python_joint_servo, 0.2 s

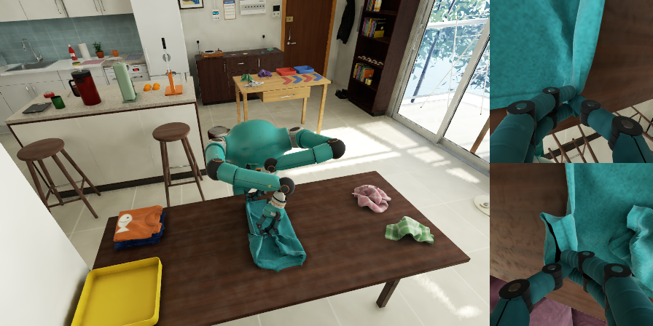R joints 136 39 -91 74 89 -103 -31, 610 -102 105, 15 -42 -90, 0 91 -42, 0, tips 0 -7 145, 12 -3 145, -12 2 147. L joints 136 46 -90 126 -84 45 21, 331 -107 54, -8 -49 -87, 5 -87 48, 0, tips 0 8 147, 12 -4 148, -12 -5 148. Torso joints 311. Base. Camera 1280 -283 959, -81 14 -58, 20 98 -5
right.servo_j([2.377, 0.679, -1.583, 1.287, 1.562, -1.802, -0.546])
right.gripper.move(0.000)
right.move_thumb(0.000, -0.007, 0.145)
right.move_index(0.012, -0.003, 0.145)
right.move_middle(-0.012, 0.002, 0.147)
left.servo_j([2.378, 0.796, -1.570, 2.191, -1.464, 0.782, 0.363])
left.gripper.move(0.000)
left.move_thumb(0.000, 0.008, 0.147)
left.move_index(0.012, -0.004, 0.148)
left.move_middle(-0.012, -0.005, 0.148)
torso.move(0.311)
base.move(0.000, 0.000, 0.000)

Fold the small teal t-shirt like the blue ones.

right.servo_j([2.395, 0.596, -1.624, 1.248, 1.548, -1.808, -0.576])
right.move_thumb(0.000, 0.004, 0.140)
right.move_index(0.012, -0.007, 0.142)
right.move_middle(-0.012, -0.008, 0.142)
left.servo_j([2.336, 0.854, -1.578, 2.241, -1.531, 0.718, 0.379])
left.move_thumb(0.000, -0.006, 0.140)
left.move_index(0.012, 0.008, 0.142)
left.move_middle(-0.012, 0.005, 0.143)
